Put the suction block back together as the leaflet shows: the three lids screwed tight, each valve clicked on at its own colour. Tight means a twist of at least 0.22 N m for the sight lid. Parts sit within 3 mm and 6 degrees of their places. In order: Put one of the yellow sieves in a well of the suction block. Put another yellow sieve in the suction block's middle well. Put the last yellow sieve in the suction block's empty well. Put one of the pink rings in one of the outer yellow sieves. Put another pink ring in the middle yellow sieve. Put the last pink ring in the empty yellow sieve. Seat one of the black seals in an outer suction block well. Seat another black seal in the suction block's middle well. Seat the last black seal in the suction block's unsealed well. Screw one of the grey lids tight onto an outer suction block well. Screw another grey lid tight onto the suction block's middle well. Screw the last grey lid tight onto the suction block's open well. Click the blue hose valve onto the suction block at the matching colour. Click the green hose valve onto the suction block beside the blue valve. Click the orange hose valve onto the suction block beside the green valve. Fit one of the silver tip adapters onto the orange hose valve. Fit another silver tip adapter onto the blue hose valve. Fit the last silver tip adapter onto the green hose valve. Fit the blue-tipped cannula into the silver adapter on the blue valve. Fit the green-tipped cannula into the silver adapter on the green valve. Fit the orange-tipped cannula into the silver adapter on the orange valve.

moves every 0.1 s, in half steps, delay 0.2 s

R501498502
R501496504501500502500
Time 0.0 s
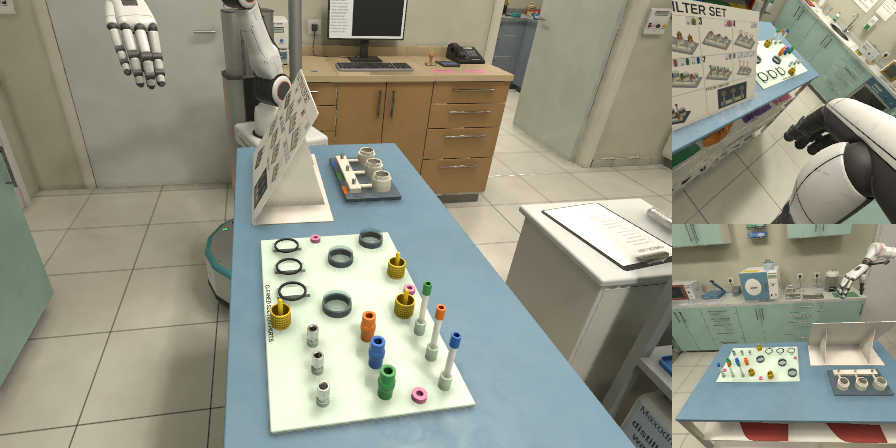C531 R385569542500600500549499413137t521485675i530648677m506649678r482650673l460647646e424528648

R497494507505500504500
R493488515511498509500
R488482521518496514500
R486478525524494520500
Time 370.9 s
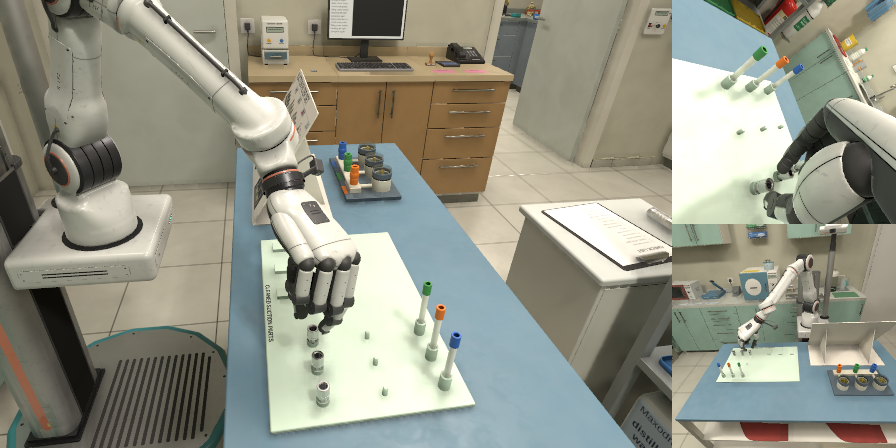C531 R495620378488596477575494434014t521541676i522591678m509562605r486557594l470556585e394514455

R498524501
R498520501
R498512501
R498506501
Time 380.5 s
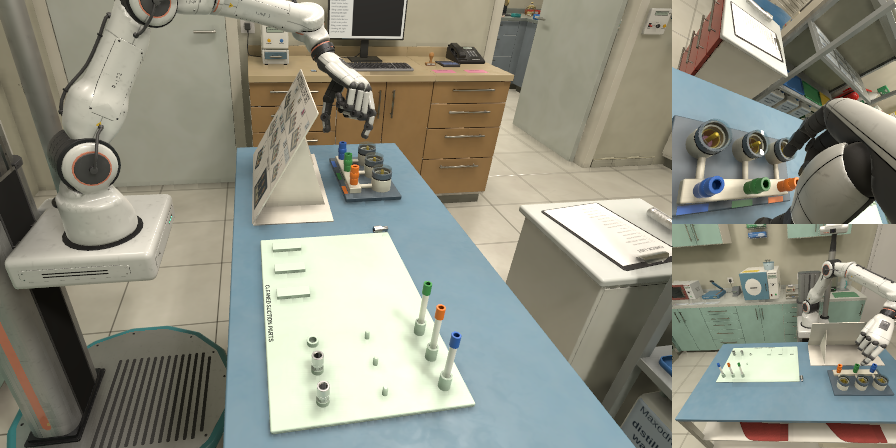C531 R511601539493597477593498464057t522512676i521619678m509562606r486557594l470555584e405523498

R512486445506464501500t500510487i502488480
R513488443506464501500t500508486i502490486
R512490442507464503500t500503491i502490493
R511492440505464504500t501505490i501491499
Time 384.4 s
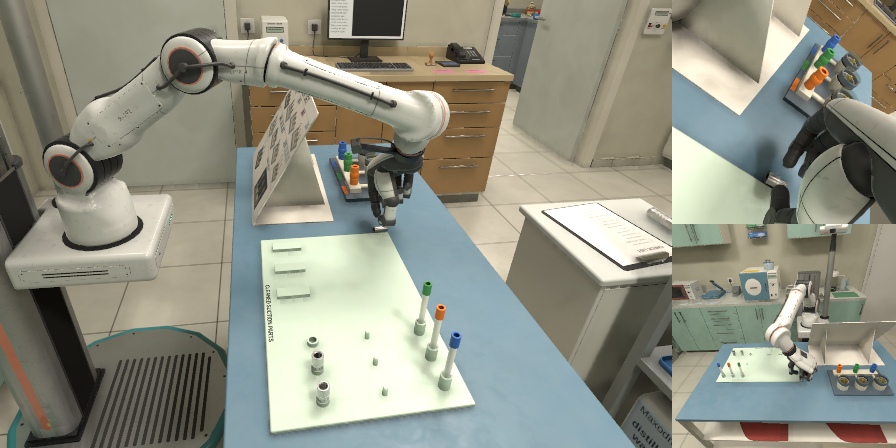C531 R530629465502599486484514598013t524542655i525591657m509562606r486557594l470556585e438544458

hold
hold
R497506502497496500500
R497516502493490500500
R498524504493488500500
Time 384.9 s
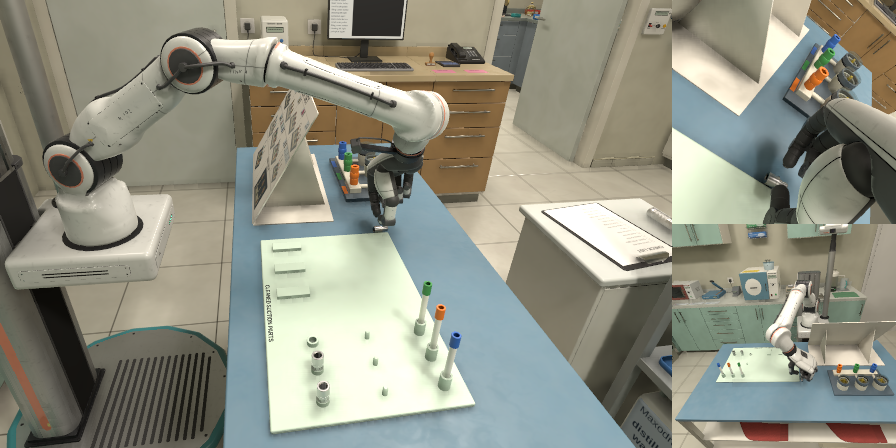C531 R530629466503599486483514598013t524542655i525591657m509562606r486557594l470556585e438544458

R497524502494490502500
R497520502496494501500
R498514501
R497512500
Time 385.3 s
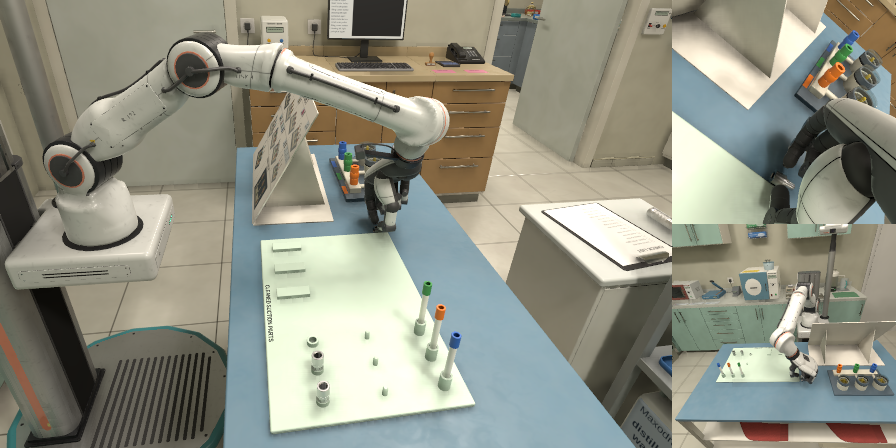C531 R530634466503598482476518595013t524542655i525591657m509562606r486557594l470556585e440546459

R497508500
R497504500
hold
hold
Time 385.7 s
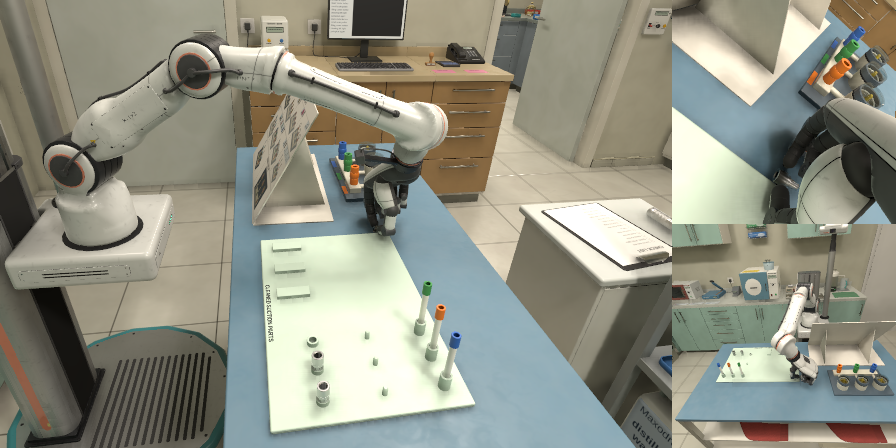C531 R530636466503598481476519595013t524542655i525591657m509562606r486557594l470556585e441547460

Rt500505500i501495500
hold
Rt500505500
Ri500495500
Ri500495500
Rt500502500i500495500
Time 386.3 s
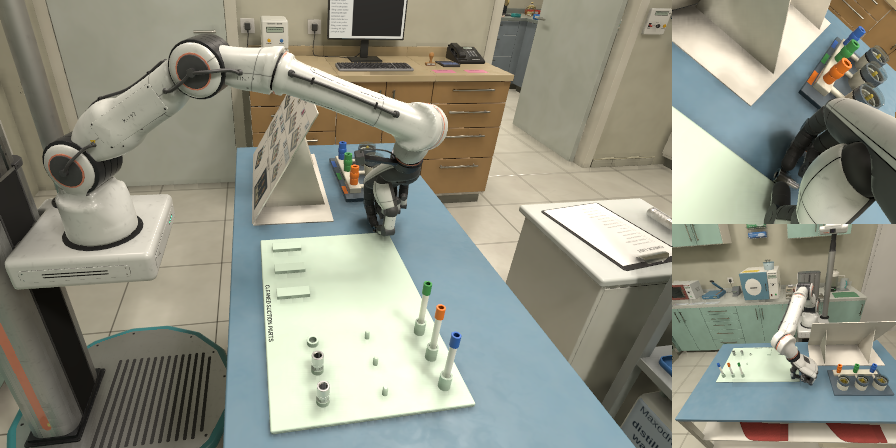C531 R530636466503598481476519595006t524546654i526586657m509562606r486557594l470556585e441547460

Rt500503500i501495500
Rt500504500i500500499
Rt500500499i500498499
Rt500502499i500496498m500500497r500500497l500500497
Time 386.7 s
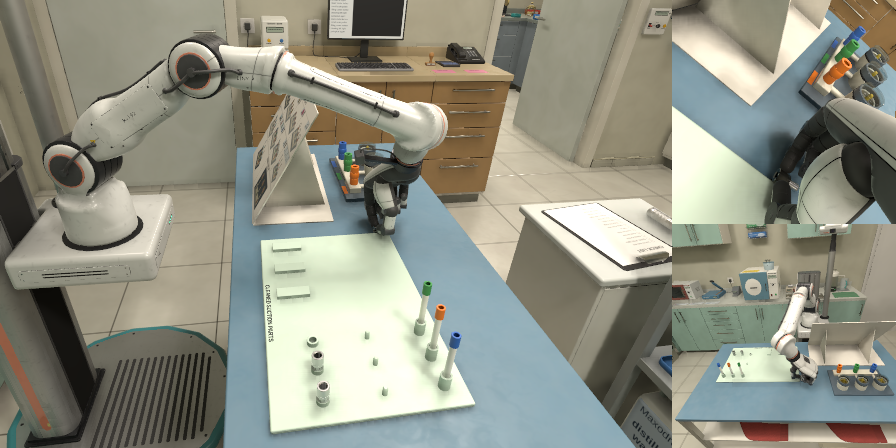C531 R530636466503598481476519595003t524548654i526582657m509562606r486557594l470556585e441547460

Rt501502499i501494498m500499495r500500496l501500496
Rr500500496l501501496
R499500498t501504499m500500495r500500496l501501496
Rm500500495r500500496l501501496
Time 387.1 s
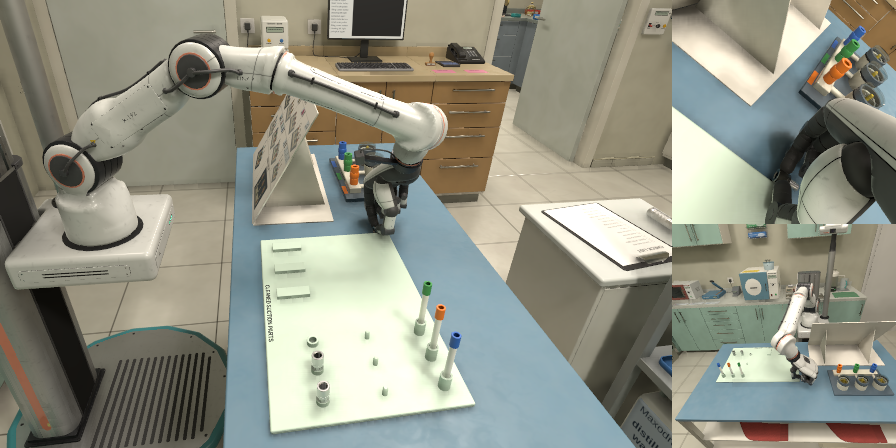C531 R530636466503598481476519595002t524548654i526581657m509562603r486557591l470556582e441547460

Rr500500496
Rm500500496r500501496l500501497
Rm500500496r500501496l500501497
R499498498
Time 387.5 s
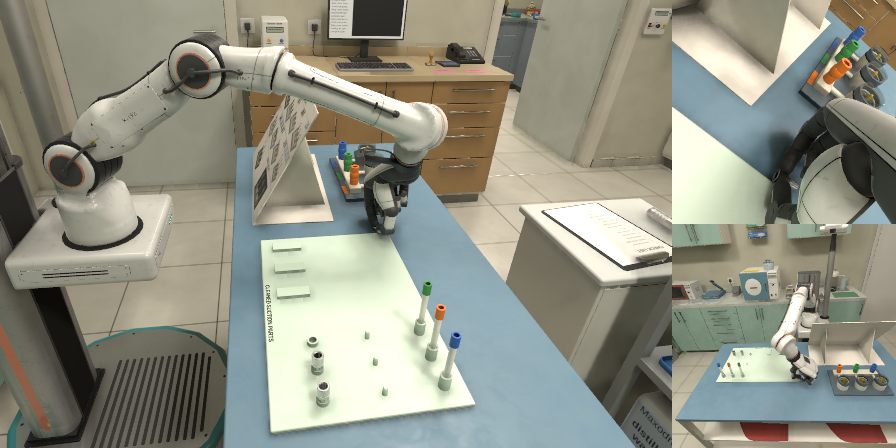C531 R530636466503598481476519595002t524548654i526581657m509561597r486557586l470557578e441547460

R499496498m500500496r499501497l500501497
R499492498
R497486500m500501497r499502498l500501498
R497478500
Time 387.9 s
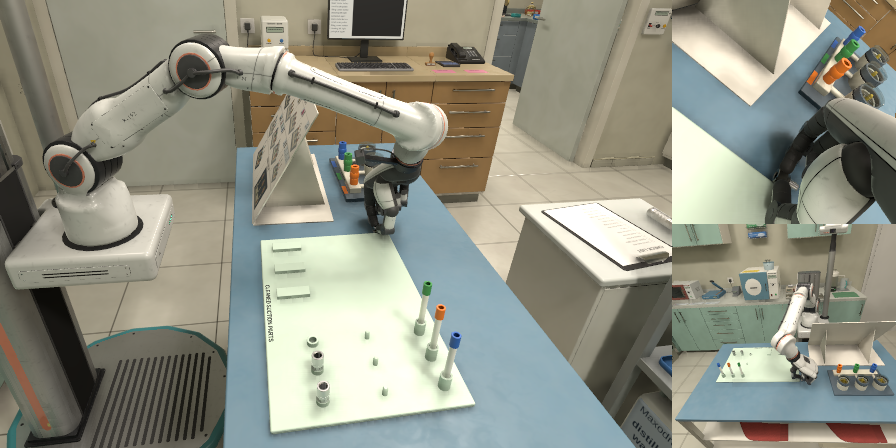C531 R530636466503598481476519595002t525549654i526581657m509561593r486558582l470558575e441547460

R497472500m500502499r500502498
R500470500
R500472500
R498480501
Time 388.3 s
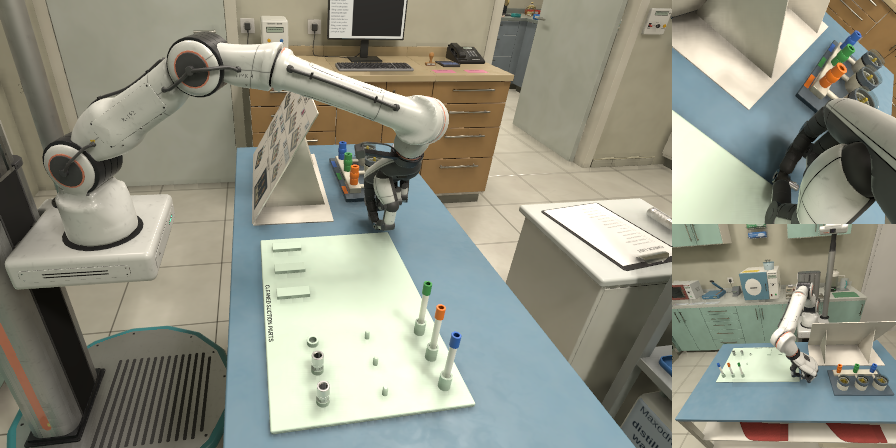C531 R530633466503598481476519595002t525548654i526581657m509562590r486560580l469559573e440546460

hold
R497498500
hold
hold
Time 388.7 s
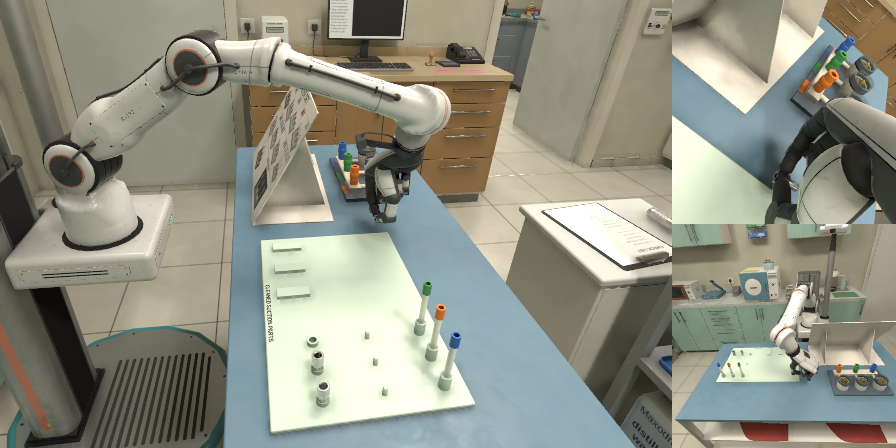C531 R530629466503598481476519595003t525548654i526581657m509563590r486560580l469559572e440545460

R498498494502506499500
R499498488502512499500
R500498476502522499500
R499498468503530498500
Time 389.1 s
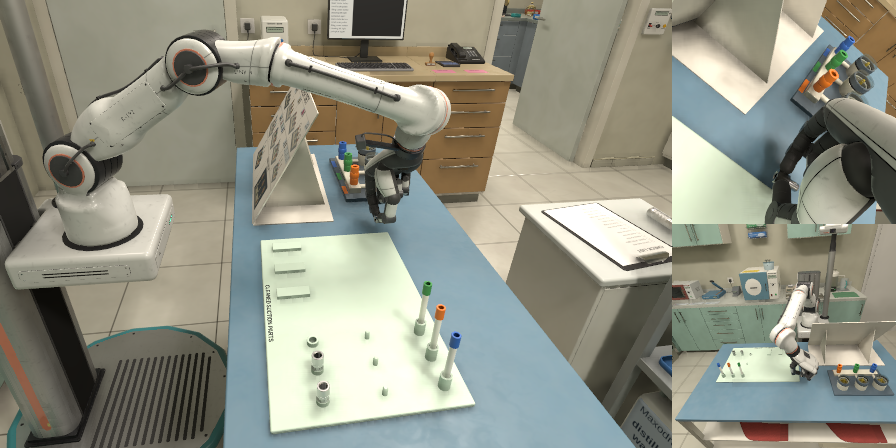C531 R530629466503598481477519596003t525548654i526581657m509563590r486560580l469559572e439545459

R500498463504536495500
R499498461504536495500
R499498461504538495500
R499496461504538495500
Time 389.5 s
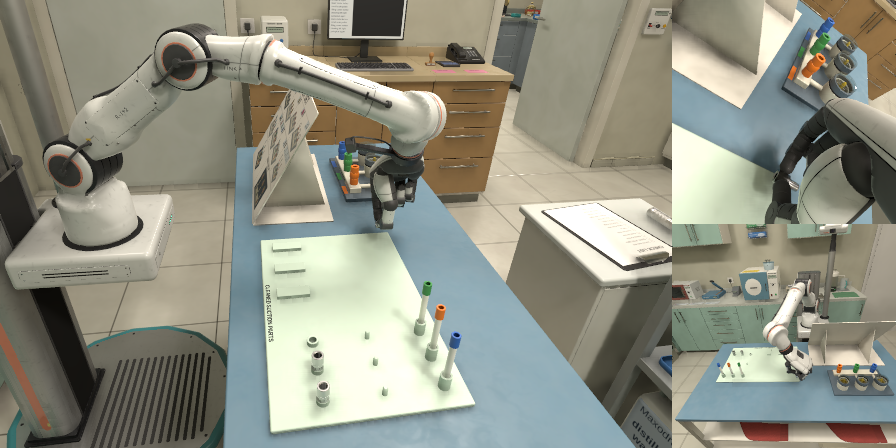C531 R530629459500599483498517598003t525548654i526581657m509563590r486560580l469559572e436541456

R499496461504536495500
R500498463502536496500
R501498460502538496500
R499498461504538495500
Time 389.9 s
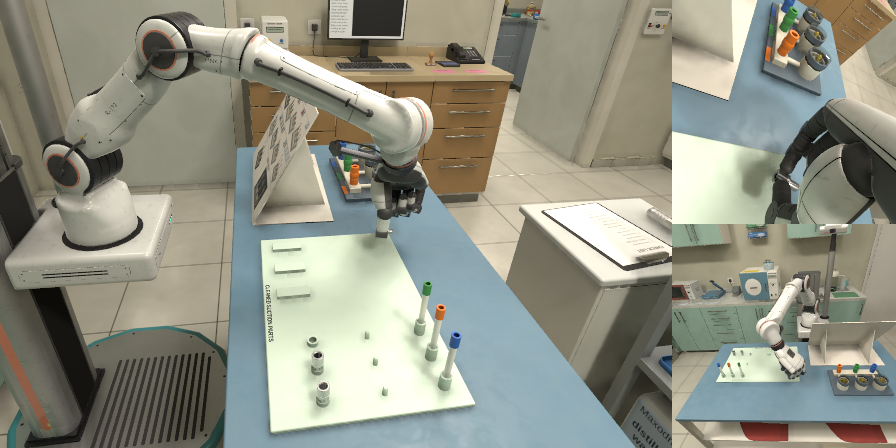C531 R530629451498599486526514596003t525548654i526581657m509563590r486560580l469559572e431537452

R499498461503536493500
R499498461501536494500
R499496461502536496500
R499498461502538496500
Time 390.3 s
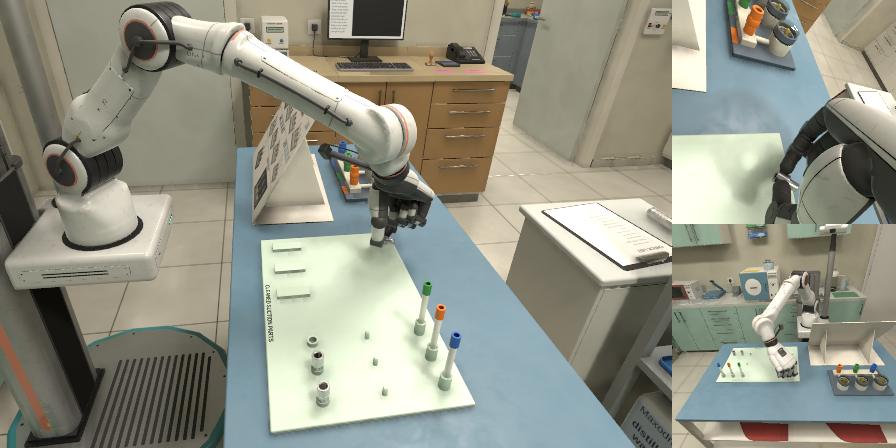C531 R530629443497599489552511585003t525548654i526581657m509563590r486560580l469559572e426533450

R500498463501538494500
R499498464501536494500
R498496462502536496500
R499496461502536496500
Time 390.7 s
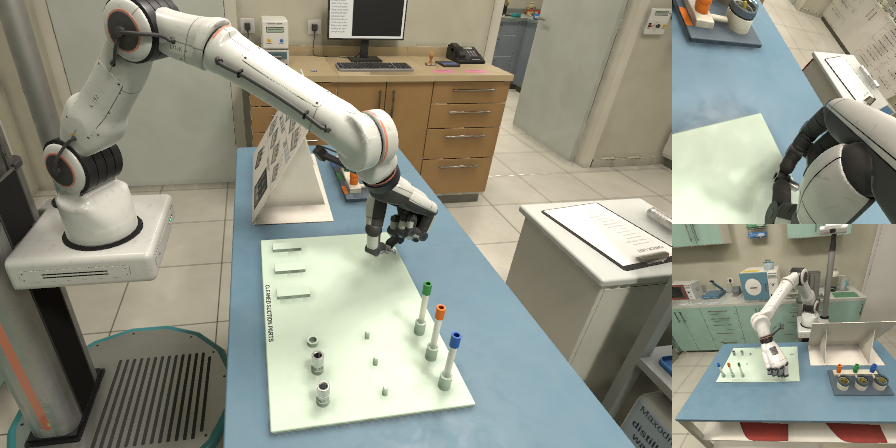C531 R531629435496600492574508567003t525548654i526581657m509563590r486560580l469559572e421529448

R500498463502536496500
R499498461501538494500
R499498464501536494500
R499496464502536496500
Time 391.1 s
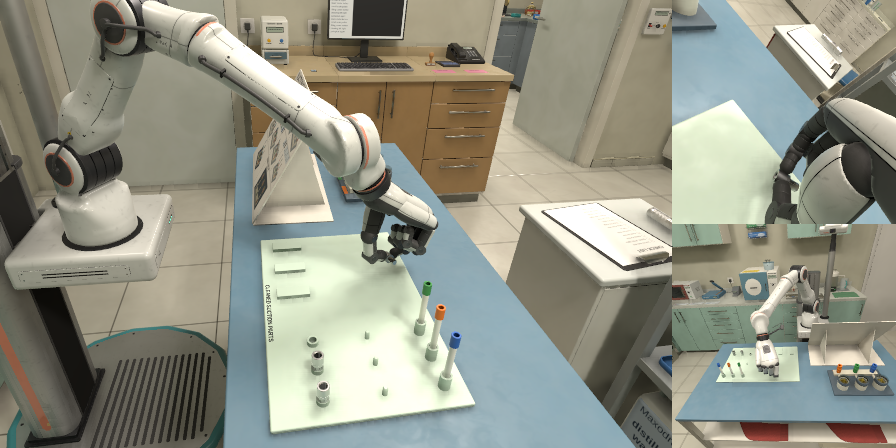C531 R531629426496600496590505544003t525548654i526581657m509563590r486560580l469559572e417527448

R499498464500536497500
R499500464500536497500
R497506468500532497500
R497512472499526496500
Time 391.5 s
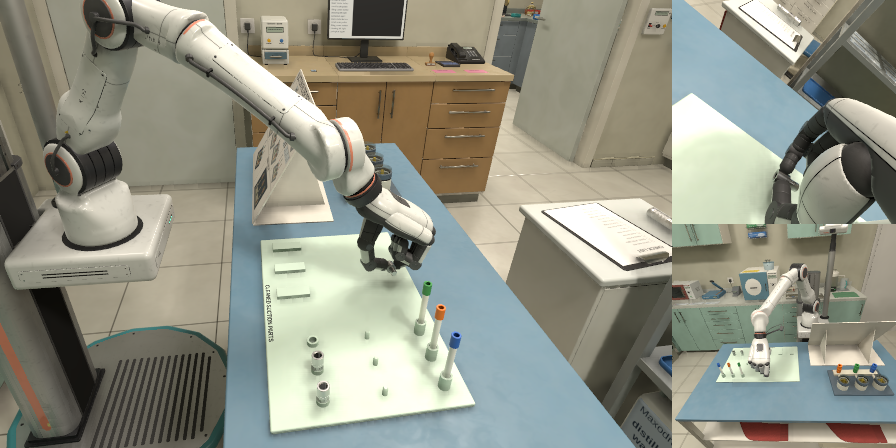C531 R531629418498600499598502518003t525548654i526581657m509563590r486560580l469559572e414525448

R498518484
R498520497499504498500
R497518502
R497512502
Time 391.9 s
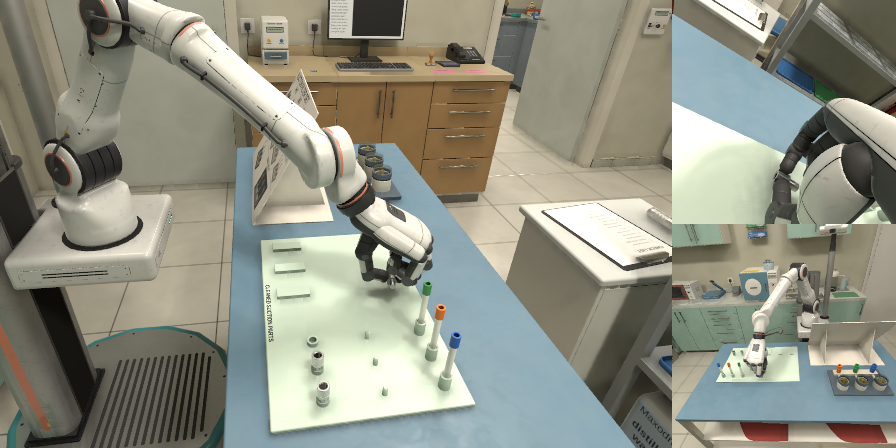C531 R531632412500600501600500498003t525548654i526581657m509563590r486560580l469559572e413524447

R498504501
hold
hold
Rt500502499i500498499
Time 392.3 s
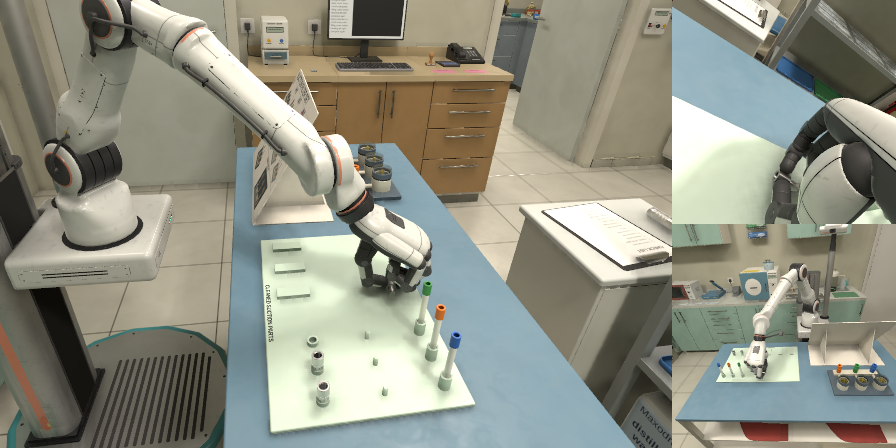C531 R531634412500600500600500498003t525548654i526581657m509563590r486560580l469559572e414525447

Rt500500501i500499500
Rt500499500i500501500
Rt500498500i500502500
Rt500498500i500503500
Rt500497500i499503500
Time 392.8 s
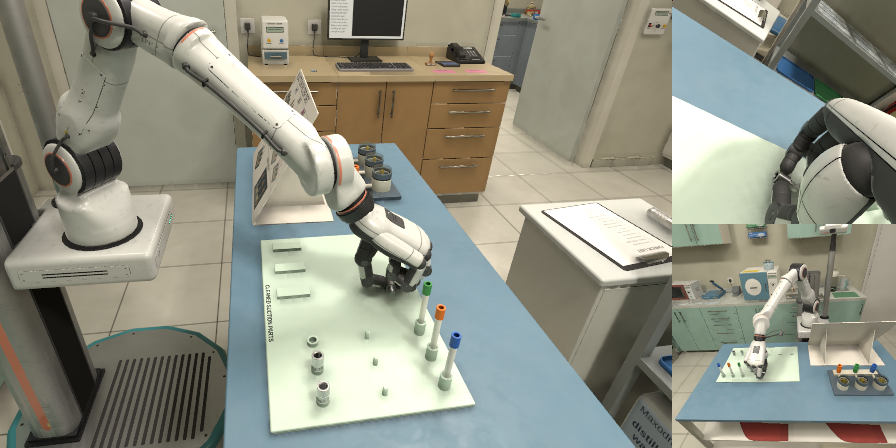C531 R531634412500600500600500498004t524547655i526581657m509563590r486560580l469559572e414525447

Rt500493500i499510500m500499506r500500504l500498504
Rt500495500i499508500m500498510r500498505
Rt500498500m500498511r500496506l501498508
Rm500500508r500498507l501499506
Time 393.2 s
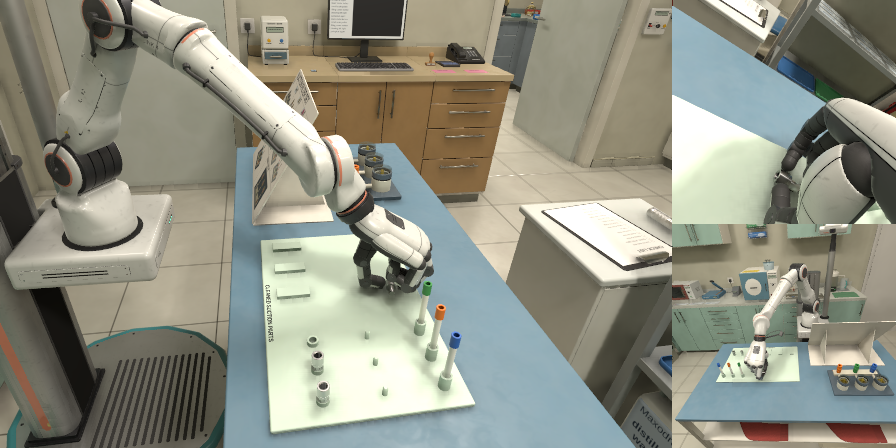C531 R531635413500600500600500498012t524542655i525589657m509563593r486560582l469558574e414525447

Rm500500506
Rr500500506l500500502
R498492501r500500503l500500502
R498484501r500500503l500500502
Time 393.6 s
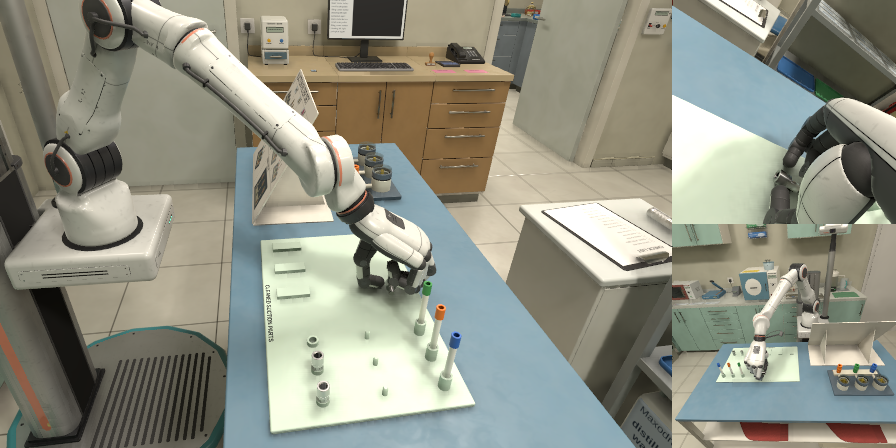C531 R531635413500600500600500498014t524542655i525592657m509561604r486557589l469556581e414525447

R498474501496500501500r500500502
R497470502488500501500l501499501
R497474502480500500500l501499501
R497486502473498500500
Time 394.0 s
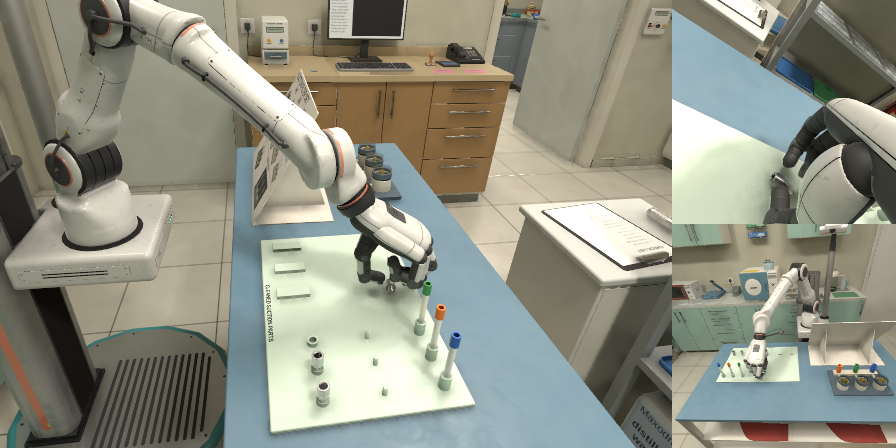C531 R531631412500600498600500498014t524542655i525592657m509561605r486557593l469556583e413524448

R498494504468498501500
R496496505468498501500
R499494506469498498500
R499496506472498498500
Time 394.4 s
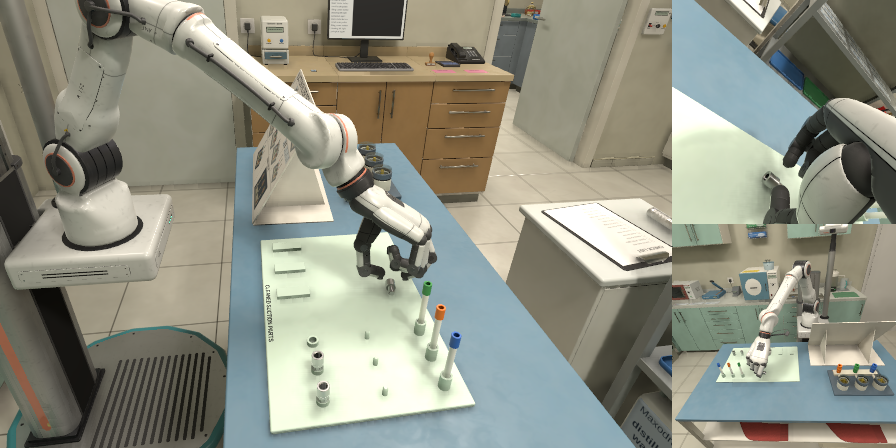C531 R531629412500598478600500499014t524542655i525592657m509561605r486557594l470555584e410522452

R498498504474498502500
R498498504476498500500
R498498504474498499500
R497498502474498499500
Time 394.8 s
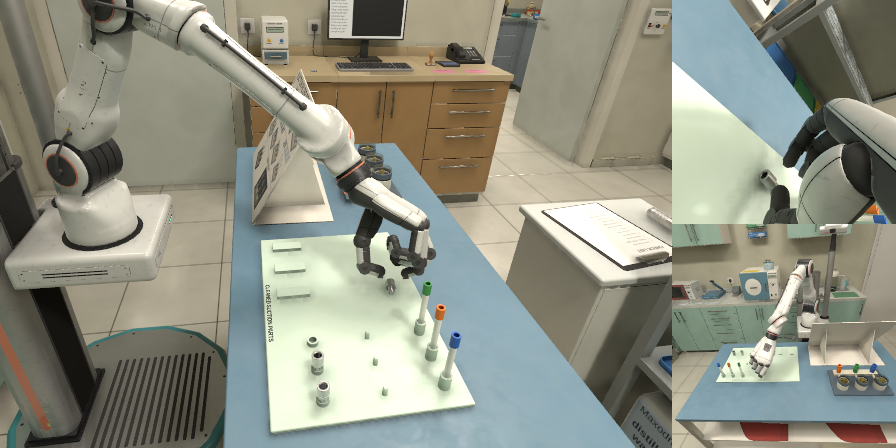C531 R531628411500591460600500500014t524542655i525592657m509561605r486557594l470555584e409520457

R497498502473498500500
R497498502471500501500
R500498503470500499500
R500498503470498499500
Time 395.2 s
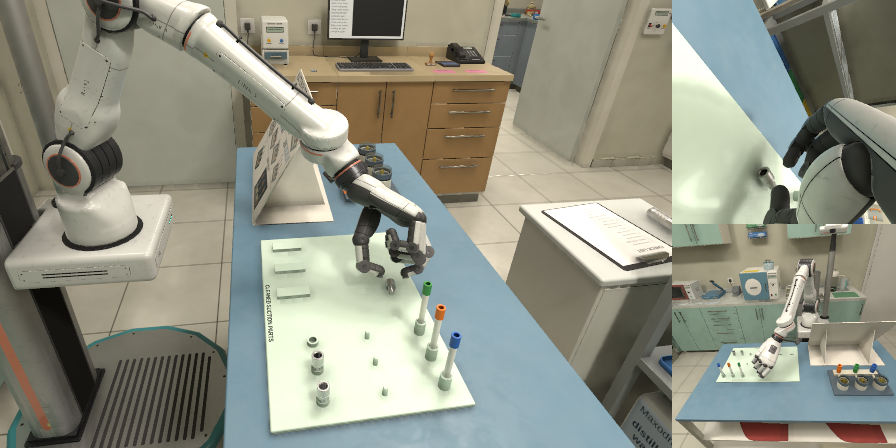C531 R531628411501582443600500501014t524542655i525592657m509561605r486557594l470555584e409520460

R498498501473498500500
R498498501480498500500
R498500501487498499500
hold
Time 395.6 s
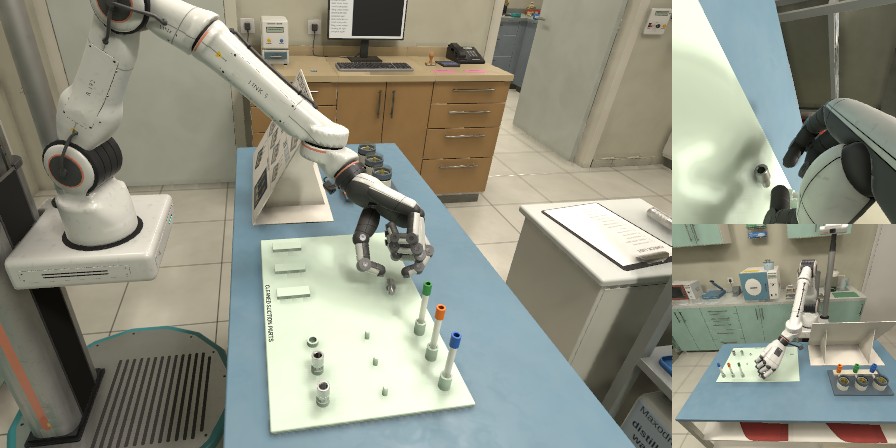C531 R531627411501570428600500502014t524542655i525592657m509561605r486557594l470555584e412521463

hold
R496510498500504500500
R496522495500506500500
R496528495
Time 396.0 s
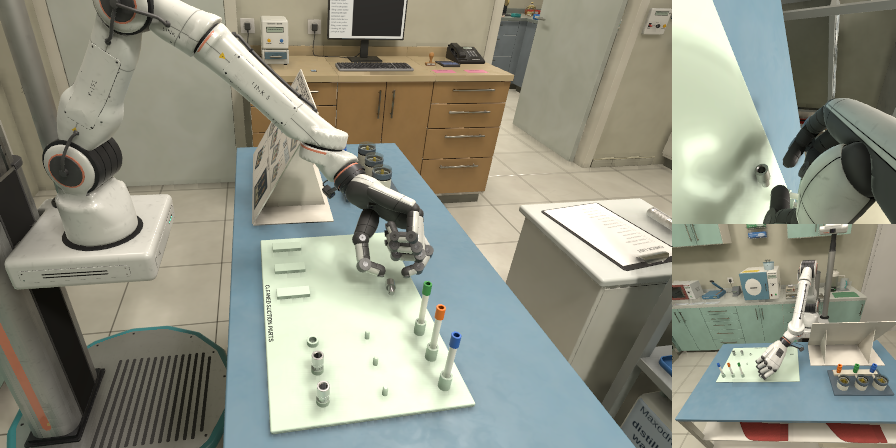C531 R531627411502567426600500502014t524542655i525592657m509561605r486557594l470555584e412521463

R498524497500502500500
R497520500
R498512501
R497506500
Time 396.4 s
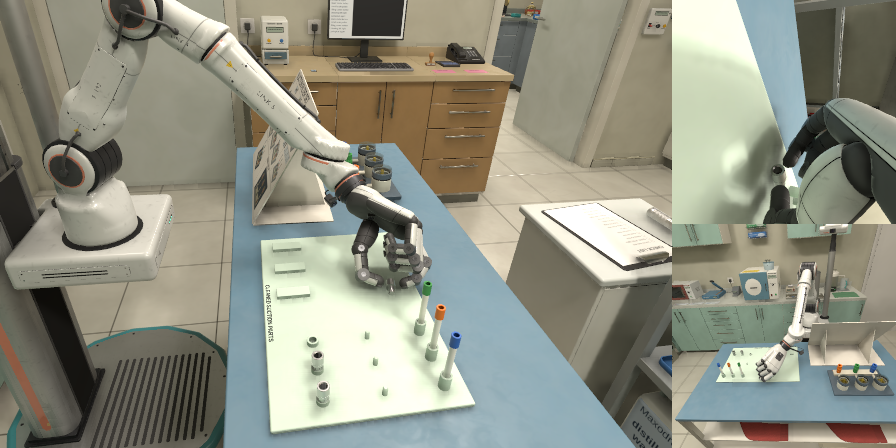C531 R530633410499567426600500499014t524542655i525592657m509561605r486557594l470555584e416523463

hold
hold
Rt500504500i500495500
R497502500
Ri501495500
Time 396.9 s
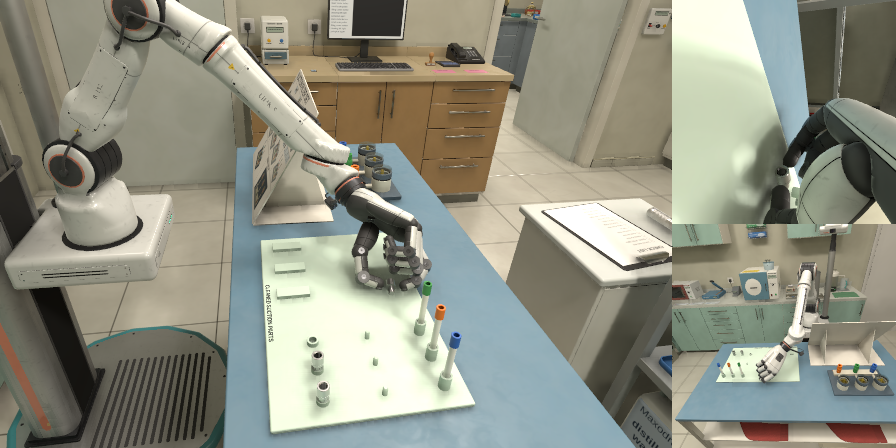C531 R530634410499567426600500499014t524542654i525592657m509561605r486557594l470555584e417524463

Rt501503500i501495500
Ri501495500
Rt500502500i500495500
R497502500t500503500i500495500
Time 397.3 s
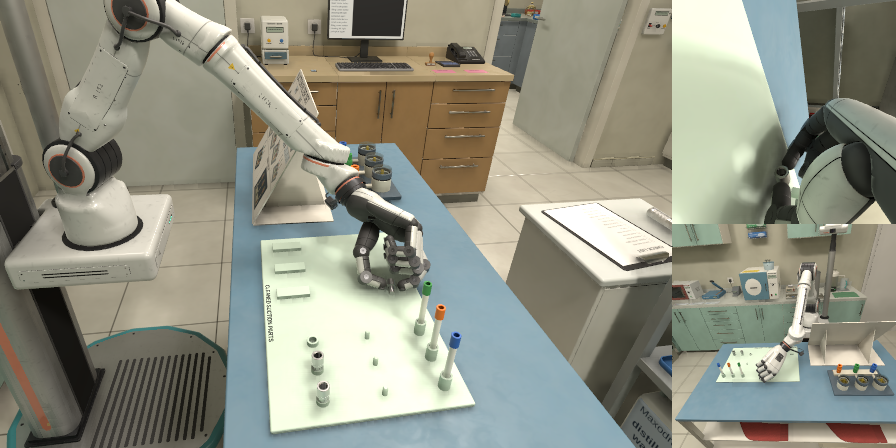C531 R531634410500567426600500499007t524546654i525587657m509561605r486557594l470555584e417524463

R497498500t500503500i501495500
R496492498t500499500i500499499
R496488498t500501499i500498498m500501499r500501499l500500499
R497480500t500503498i500497497m500500496r500500496l501500496
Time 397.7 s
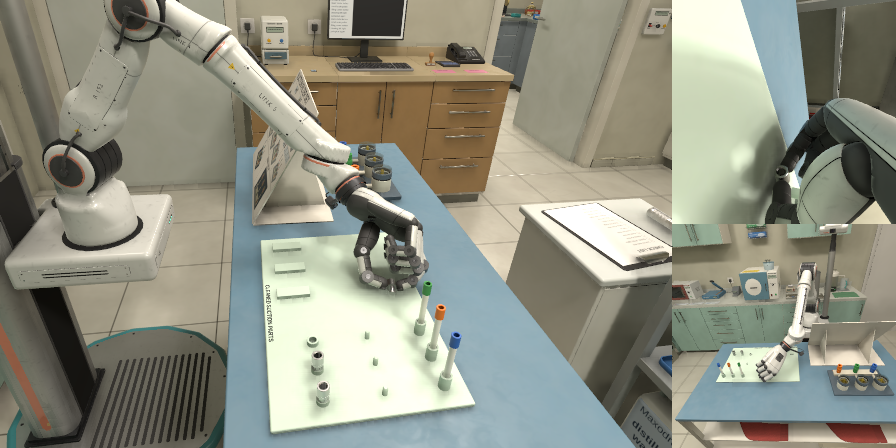C531 R531634410499567426600500499003t524548655i526583658m509561605r486557594l470555584e417524463

R498474501t500502499i500498499m500500495
R498464501t500502499m500500495r500500496l501501496
R497456500i500498500m500500496r500501496l500501497
R497454500m500501497
